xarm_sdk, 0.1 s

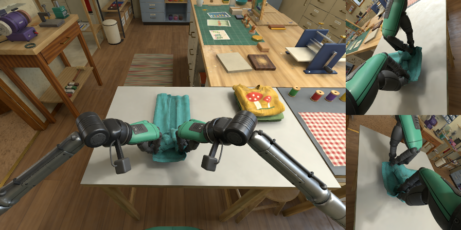R 363 -40 927, 4 7 -100, 58 81 8, 0, tips 15 41 125, 22 54 127, 2 50 125, -12 47 121, -28 49 109. L 356 63 929, 4 -7 -100, -56 82 -8, 0, tips 13 -41 125, 22 -51 126, 2 -49 125, -13 -47 121, -27 -49 109. Base. Head 0 46. Camera 99 0 1389, 66 0 -75, 0 -100 0
right.set_servo_cartesian([363.0, -39.9, 927.3, 175.4, -0.3, 144.8])
right.set_gripper_position(0)
right.move_thumb(14.7, 41.4, 124.8)
right.move_index(22.2, 54.0, 126.7)
right.move_middle(1.5, 50.0, 125.4)
right.move_ring(-12.4, 46.9, 121.1)
right.move_little(-27.5, 49.1, 109.3)
left.set_servo_cartesian([356.2, 62.8, 929.2, -175.4, -0.4, -145.7])
left.set_gripper_position(0)
left.move_thumb(12.8, -41.3, 124.6)
left.move_index(21.8, -51.3, 126.0)
left.move_middle(2.3, -49.0, 125.4)
left.move_ring(-12.8, -47.1, 121.1)
left.move_little(-27.1, -49.3, 109.4)
base.move(0.0, 0.0, 0.0)
head.move(-0.1, 45.9)

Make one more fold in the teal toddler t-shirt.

right.set_servo_cartesian([376.8, -41.0, 951.0, 176.0, -1.1, 144.8])
right.move_thumb(21.2, 84.2, 97.9)
right.move_index(18.2, 25.4, 112.3)
right.move_middle(5.6, 36.9, 117.8)
right.move_little(-27.0, 49.1, 109.2)
left.set_servo_cartesian([370.0, 62.7, 952.8, -176.0, -1.3, -145.7])
left.move_thumb(21.0, -84.3, 98.4)
left.move_index(18.1, -24.7, 111.9)
left.move_middle(5.5, -36.2, 118.1)
left.move_ring(-12.8, -47.0, 121.1)
left.move_little(-27.9, -49.9, 109.4)
base.move(-0.1, 0.0, 0.0)
